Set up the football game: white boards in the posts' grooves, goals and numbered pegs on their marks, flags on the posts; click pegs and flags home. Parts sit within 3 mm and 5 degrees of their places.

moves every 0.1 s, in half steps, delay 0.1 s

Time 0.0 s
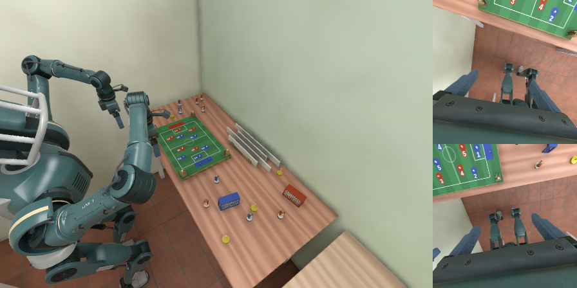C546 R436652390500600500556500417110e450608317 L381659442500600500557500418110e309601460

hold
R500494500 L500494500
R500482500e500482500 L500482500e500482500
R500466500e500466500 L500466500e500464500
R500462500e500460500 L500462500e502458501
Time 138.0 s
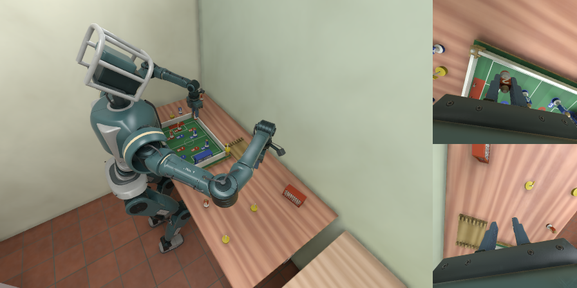C546 R549684392500600500457500410032e507637330 L469708511500600502563501422021e400642543

L488542449499520502500
L495538481
L500524497498502499500
L500508500
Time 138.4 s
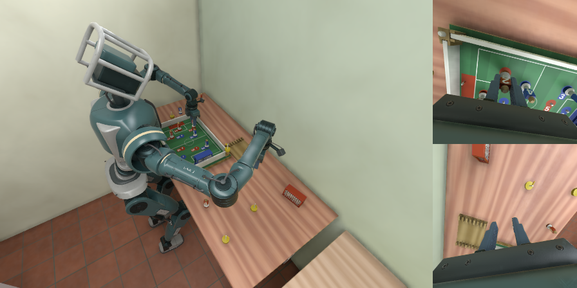C546 R549684392500600500457500410032e507636330 L467716502500600501553501415021e404644542

hold
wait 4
L500504500
L501510498
L500514497
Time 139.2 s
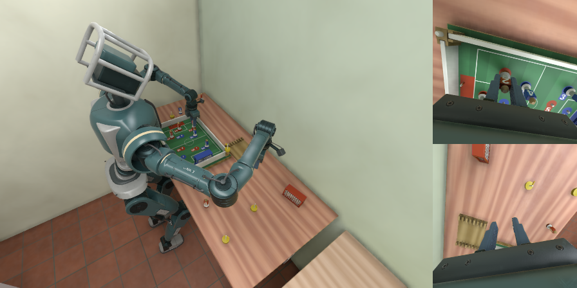C546 R549684392500600500457500410032e507636330 L467716502501600501552501415021e404645542

L500514500
L500518500
L499524502
L500534500
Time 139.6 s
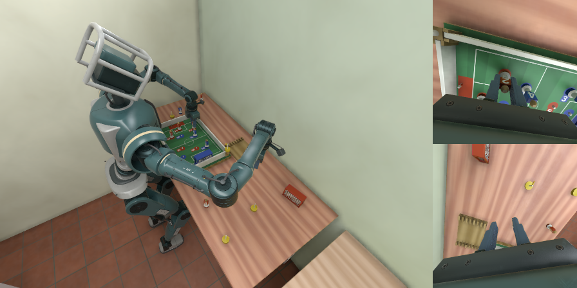C546 R549684392500600500457500409032e507636330 L467718502501600501552501415021e404646542

L500538500500500500500
L500532500
hold
hold
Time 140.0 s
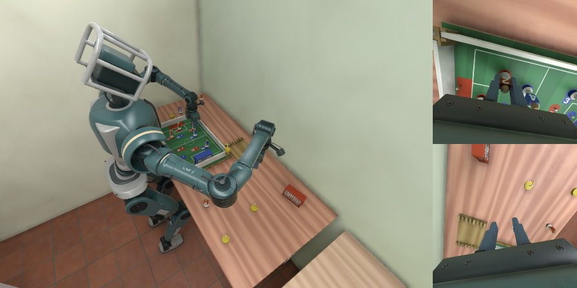C546 R549683392500600500457500409032e507636330 L467720502501600501552501415021e404647541

hold
L500524500
L500514500
L500506500
L500498500
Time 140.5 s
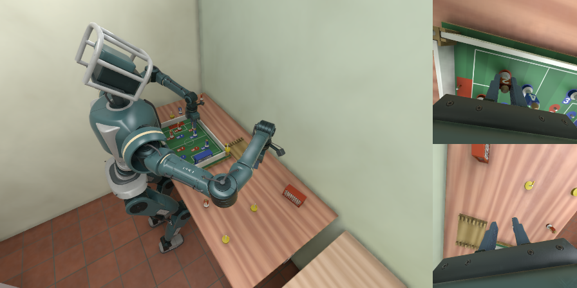C546 R549684392500600500457500410032e507636330 L467720502501600501552501415021e404647541

hold
hold
hold
hold
L500496500500500500511
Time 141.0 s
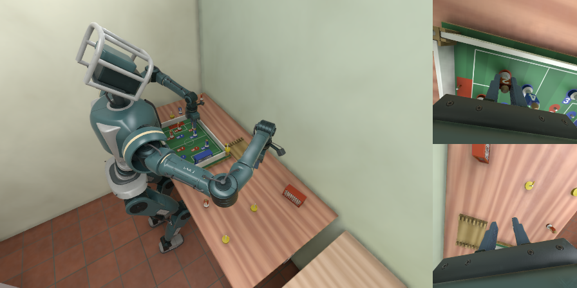C546 R550684392500600500457500410032e507636330 L467720502501600501552501415021e404647542

hold
hold
hold
L500502500
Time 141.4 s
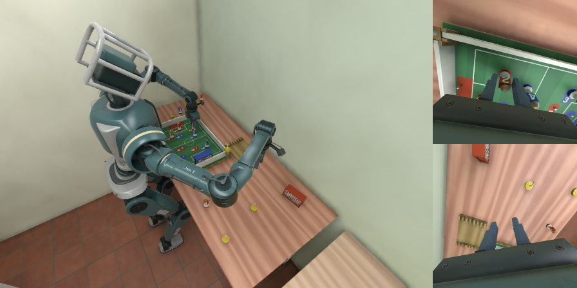C546 R549684392500600500457500409032e507636330 L467719502501600501552501415032e404647542

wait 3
L500486500
L499466502
L496440507e486466507
L488426521
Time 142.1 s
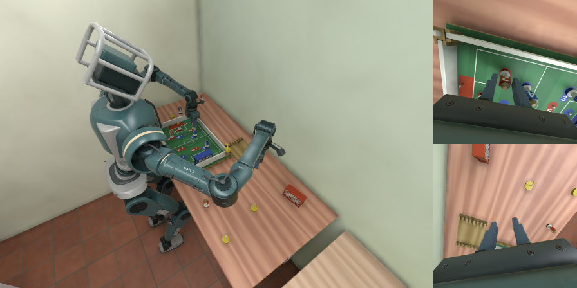C546 R549684392500600500457500410032e507636330 L467716502501600501552501415032e403646542

L471444551500504500500
L455474579500506500500
L445496595499508502500
L442500598499508502500
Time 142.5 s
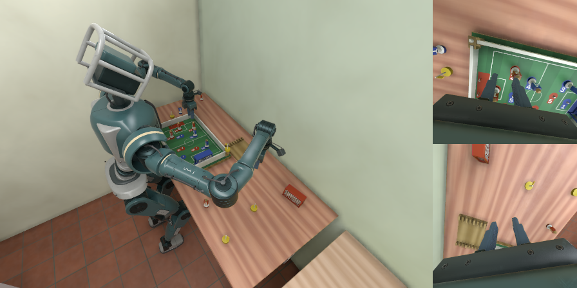C546 R550684392500600500457500410032e507637330 L461705512501600501550501414032e393640545

L442502598500508500500
Re500502500 L445504597500508500500e423496499
L445506597502508501500
L446510593502506501500
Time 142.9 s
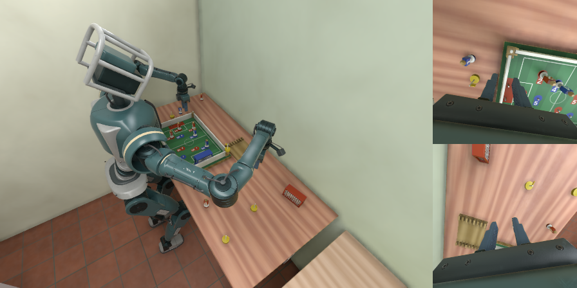C546 R549684392500600500457500409032e507637330 L450705532500600500545500411032e375640545

L450520586502506501500
L454528577500506500500
L472532549
L485532524
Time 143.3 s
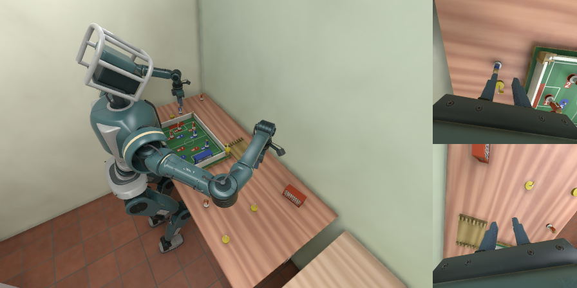C546 R549684392500600500457500410032e507637330 L439709551500600500541500409032e365642544

L498520506502500501500
hold
hold
hold
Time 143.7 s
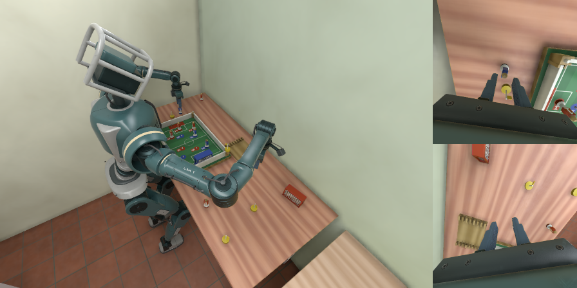C546 R549684392500600500457500410032e507637330 L438713554499600501541501409032e364643544

hold
L502512501
L502528501500498500500
L502542501500496500500
L500548500
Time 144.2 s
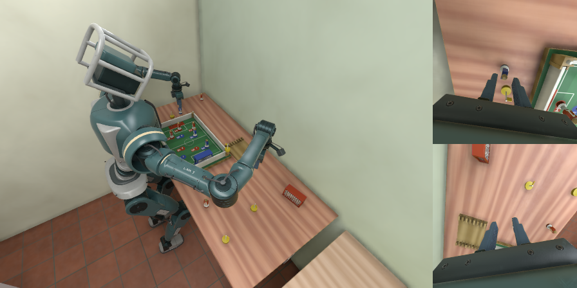C546 R549684392500600500457500410032e507637330 L438716554499600501541501409032e365643544

L500544500
L499534502
L499518502
L500506500
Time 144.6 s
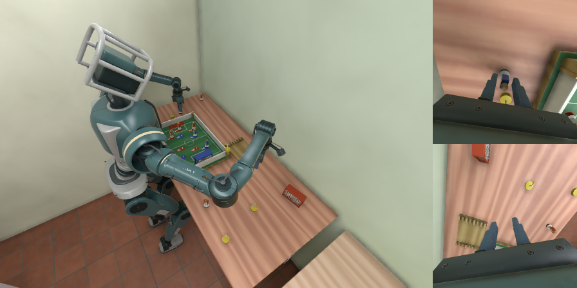C546 R549684392500600500457500409032e507637330 L438725554500600501542501409032e367646544

hold
L500500500500500500468
hold
hold
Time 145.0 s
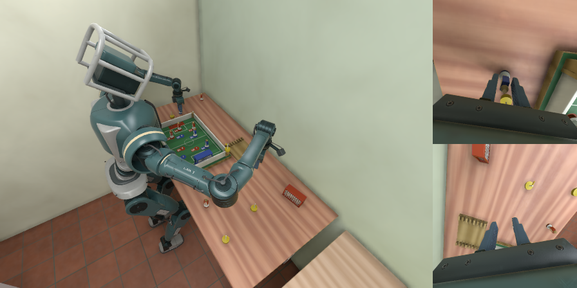C546 R549684392500600500457500410032e507637330 L438726554500600501542501409024e367646544

hold
hold
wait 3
L501484498
L503466497e494484501
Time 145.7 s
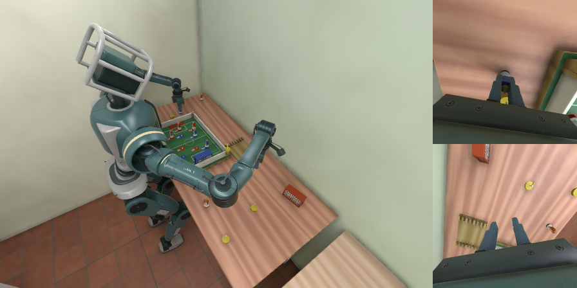C546 R549684392500600500457500410032e507637330 L438726554500600501542501409014e367646544

L505438488500504500500
L510418475500510500500
L520414451500518500500
L528424429497526500500
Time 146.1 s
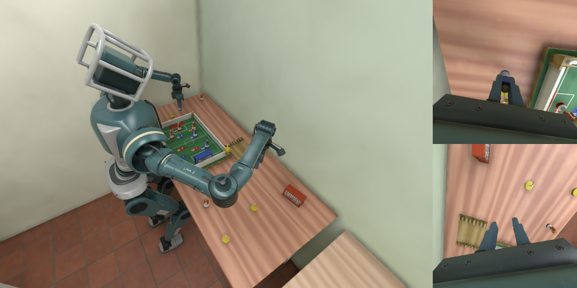C546 R549684392500600500457500410032e507637330 L439714551500600501539501408014e365642544

L533448413499532502500
L537466403500536500500
L538482399500538500500e553486505
L539492397497538500500
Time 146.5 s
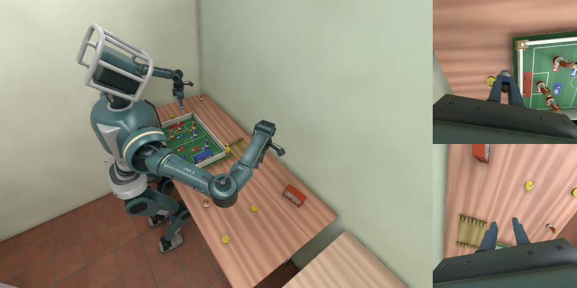C546 R549684392500600500457500410032e507637330 L445702535500600501518501402014e370640545

L539498397499540502500
L538502399500540500500
L539500397498540499500
L539500400498538499500
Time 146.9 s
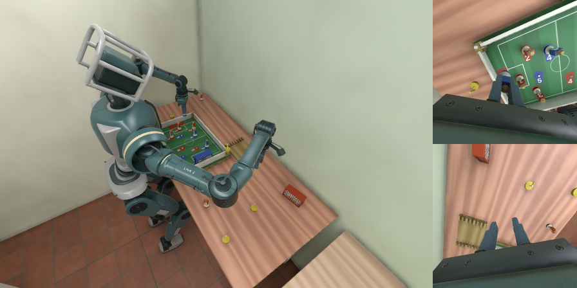C546 R549684392500600500457500410032e507637331 L453701513499600501490501401014e385638545

L538500399500538500500e592492483
L538500399500538500500e597490474
L538500399500538500500
L539502400500538500500
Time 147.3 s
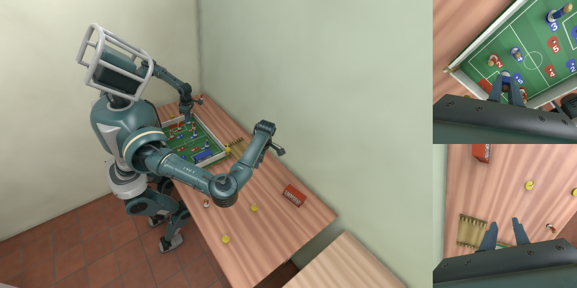C546 R549684392500600500457500409032e507637331 L460701491500600501463501407014e405637542

L540500398498538499500
L539500397498538499500
L538502399500538500500e587498440
L538506401500538500500e582500430
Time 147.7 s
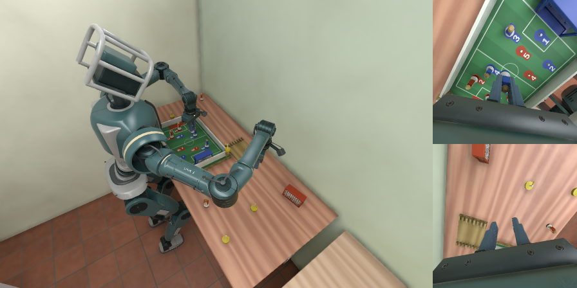C546 R549684392500600500457500410032e507637331 L468701470500600501439501421014e425638531

Re500498500 L538514404498536499500e574508426
L536526407498534499500e564518429
L530542421498530499500
L521562440500524500500
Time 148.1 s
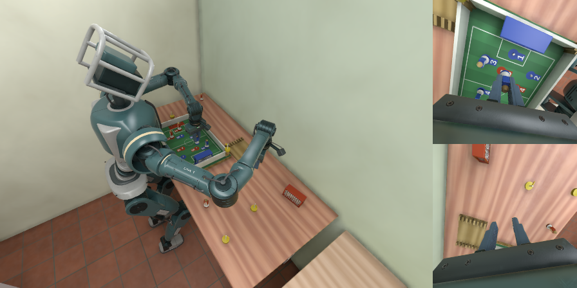C546 R550683392500600500457500410032e507636330 L476704449500600501420501440014e441639516

L514558467
L506544489501504498500
L500524500
hold
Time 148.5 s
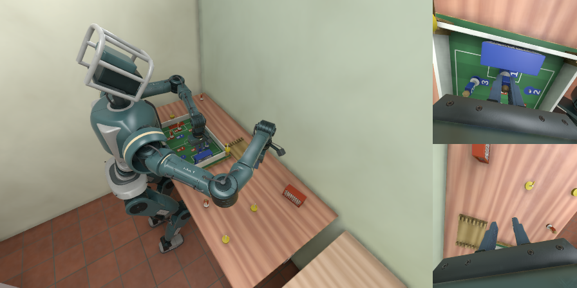C546 R550684392500600500457500409032e507636330 L479715441500600501414501449014e446646508

hold
hold
hold
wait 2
L500504500497500500500
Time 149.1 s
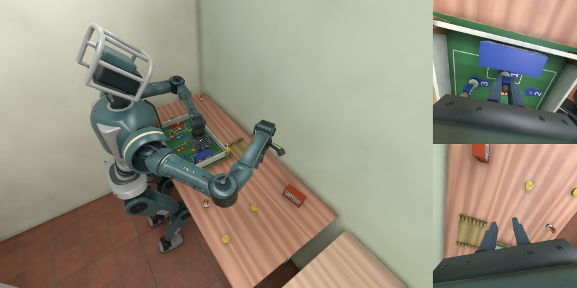C546 R549684392500600500457500410032e507636330 L479716441501600502414501449014e447647508

L500508500
L500512500
L500514500
L500518500
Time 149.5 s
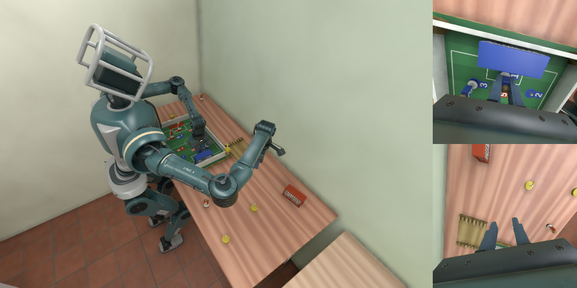C546 R549684392500600500457500410032e507636330 L479718441501600500414501449014e446648508

L500524500
L500532500
L500538500
L500534500
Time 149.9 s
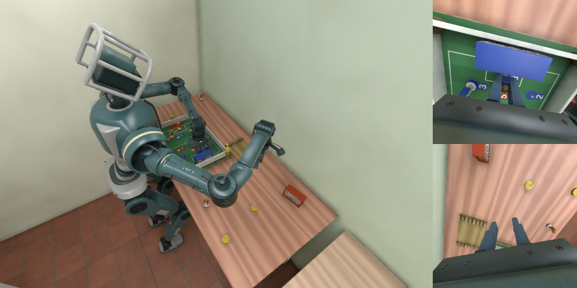C546 R549684392500600500457500409032e507636330 L479720441501600500414501449014e446649508

hold
hold
L502524501
L502514501
L502506501
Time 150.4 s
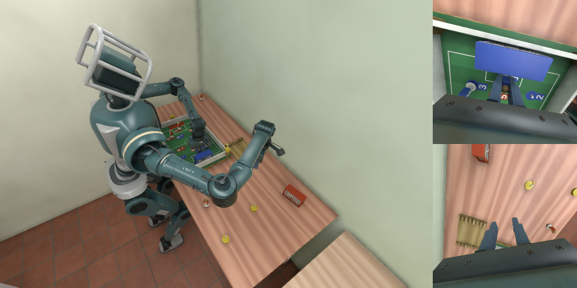C546 R549684392500600500457500410032e507636330 L479720441501600500414501449014e446649508

L502498501
L502496501
hold
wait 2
L500496500500500500511
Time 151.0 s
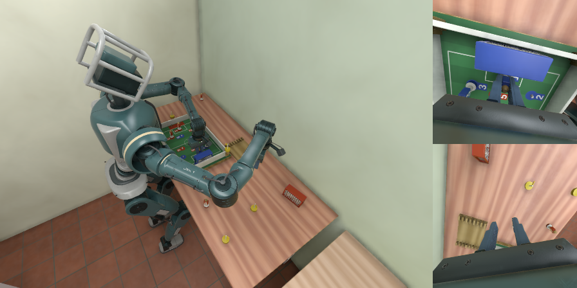C546 R549684392500600500457500410032e507636330 L479720441500600500414500449014e446650508

hold
hold
hold
hold
hold
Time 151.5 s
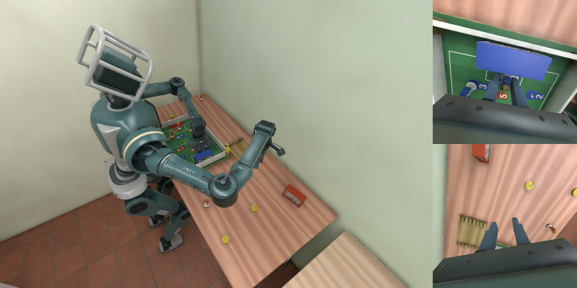C546 R549684392500600500457500409032e507636330 L479719441501600500414501449025e446649508

hold
L500490500
L500476500
L500452500e500470503
L501434498e499456507
L503424500
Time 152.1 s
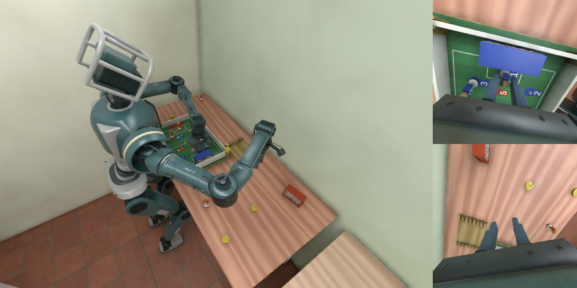C546 R550684392500600500457500410032e507636330 L479714441500600500414500449025e446646508

L500426500500500500500
L500440500
L500464500
L500484500
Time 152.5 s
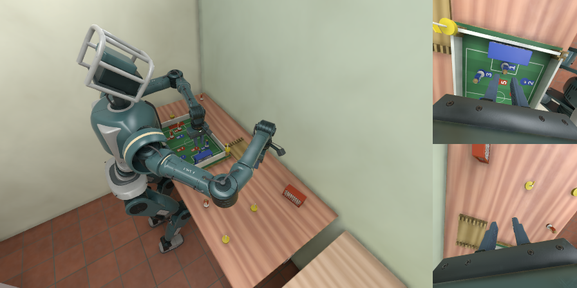C546 R549684392500600500457500410032e507637331 L479699441501600500414501449025e446638509

hold
hold
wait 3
L501502498
hold
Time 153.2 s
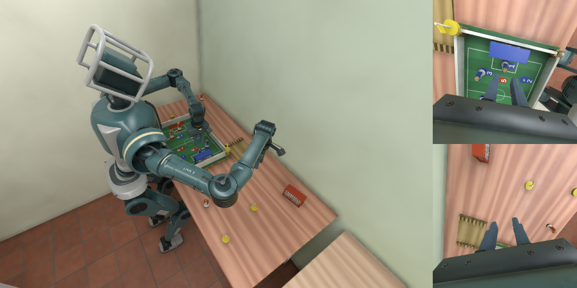C546 R549684392500600500457500410032e507637331 L479697441501600500414501449025e446637509

hold
hold
B500499500
B500496500
B499493500
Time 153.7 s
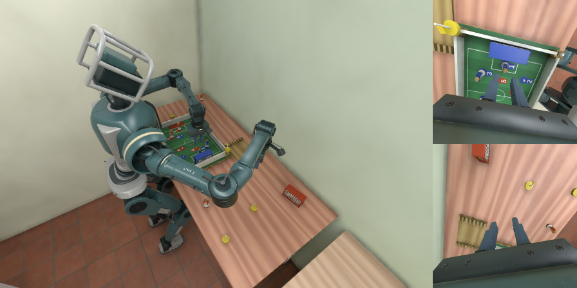C546 R550684392500600500457500409032e507637330 L479698441501600500414501449025e446637509

B499488500
B499484500
B499481500
B498478500
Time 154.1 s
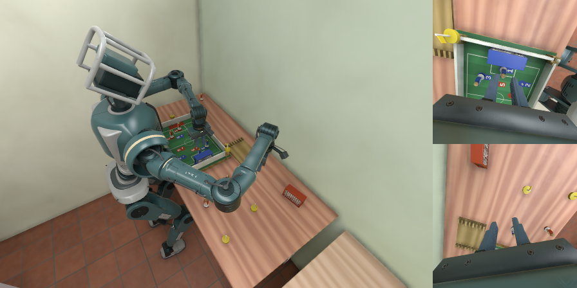C546 R552684387500600500457500410032e509637327 L481698436501600500414501449025e448637505

B498474500
B498471500
B498468500
B498467500
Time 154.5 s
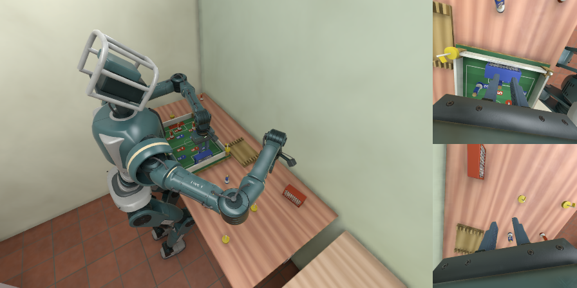C546 R557684377500600500457500410032e514637317 L487698426501600500414501449025e453637496

B497465500
B497462500
B497460499
B497460499
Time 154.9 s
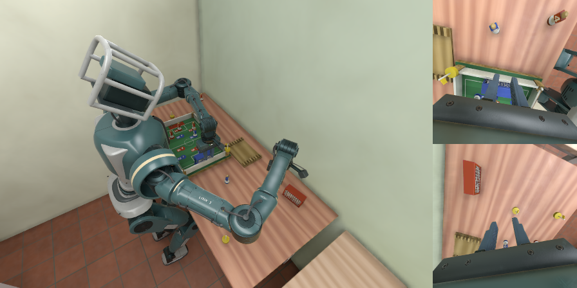C546 R564684364500600500457500410032e521637304 L494698413501600500414501449025e460637483

B497461500
B497460500
B497460500
B497461500
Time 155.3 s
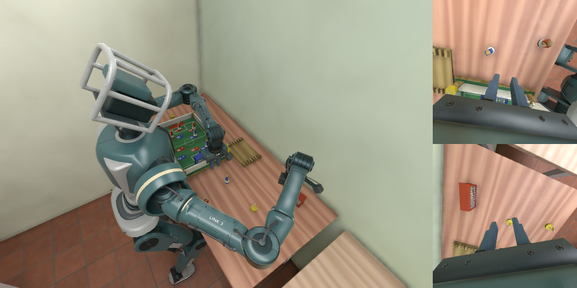C546 R572684349500600500457500410032e529637289 L502698398501600500414501450025e468637468

B497462500
B498464500
B498466500
B498468500
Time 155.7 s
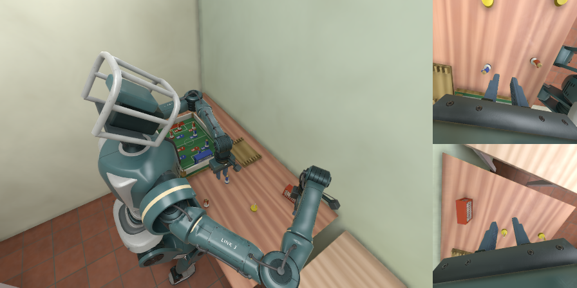C546 R581684333500600500457500410032e538637272 L510698382501600500414501450025e477637451

B498471500
B498473500
B498477500
B498480500
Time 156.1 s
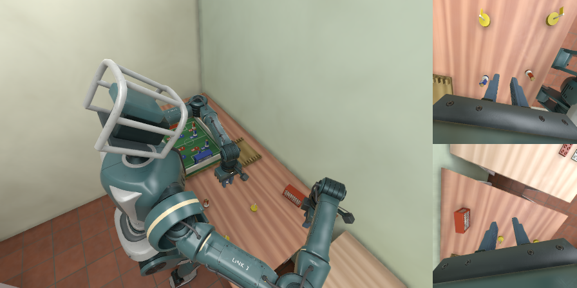C546 R586684324500600500457500410032e543637264 L515698373501600500414501450025e481637443

B499484500
B499487500
B499491500
hold
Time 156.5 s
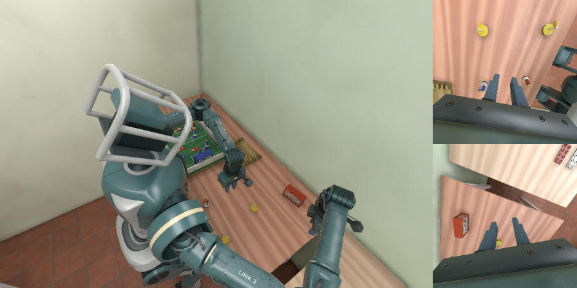C546 R589684319500600500457500410032e546637258 L518698367501600500414501450025e485637436

hold
hold
hold
hold
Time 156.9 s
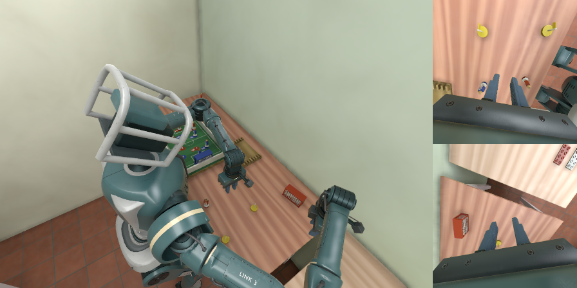C546 R589684318500600500457500410032e546637257 L518698367501600500414501450025e485637435

L515500497500502500500
L535500493500504500500
L566500487500506500500
L589502483500510500500
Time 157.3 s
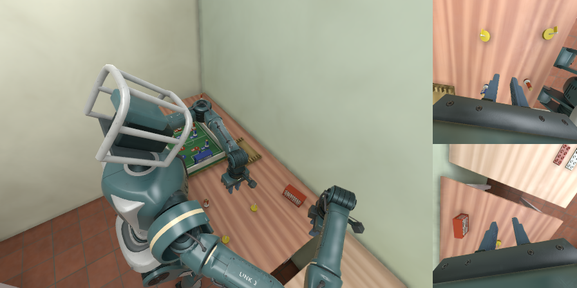C546 R589684318500600500457500410032e546637257 L523698366500600500413500451025e486638434

L602510481500512500500
L600524479501512498500
L581550484501508498500
L557570490501506498500
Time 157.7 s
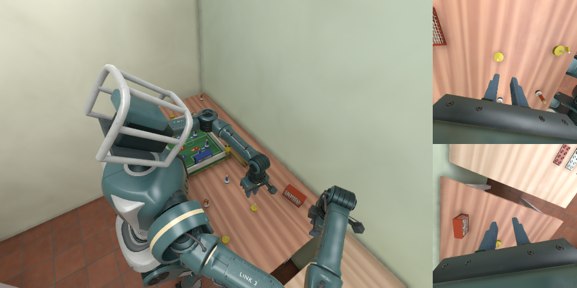C546 R589684318500600500457500410032e546637257 L543701361500600501409500458025e493641420

L529568496e508532468
L513550497
L503524500
hold
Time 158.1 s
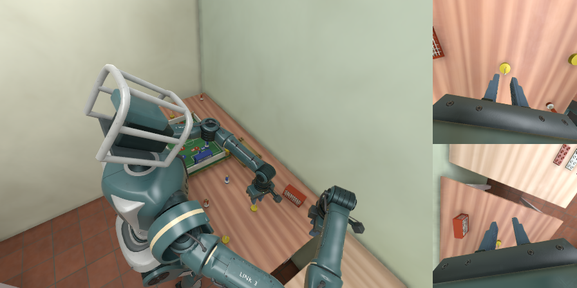C546 R589684318500600500457500410032e546637257 L548713360500600501408500460025e495647413

hold
hold
L500500500
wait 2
L498506499500496500500
L498514499500490500500
